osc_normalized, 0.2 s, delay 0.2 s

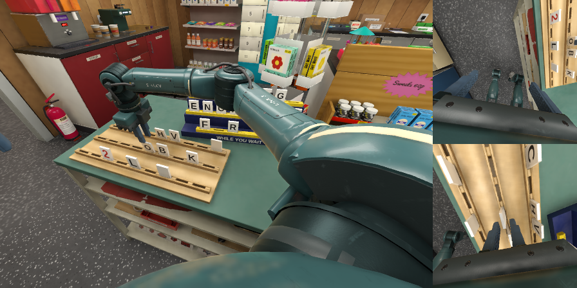R 596 -188 102, 5 -9 -99, 47 -88 10, 22. L 448 106 307, 0 0 -100, 0 -100 0, 110. Base. Head -43 41. Camera 91 -57 471, 55 -51 -66, -68 -73 0

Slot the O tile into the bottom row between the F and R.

[-0.005, -0.001, -0.095, 0.000, 0.000, 0.000, 0.60, 0.000, 0.000, 0.000, 0.000, 0.000, 0.000, -1.00, 0.000, 0.000, 0.000, 0.000, 0.000]
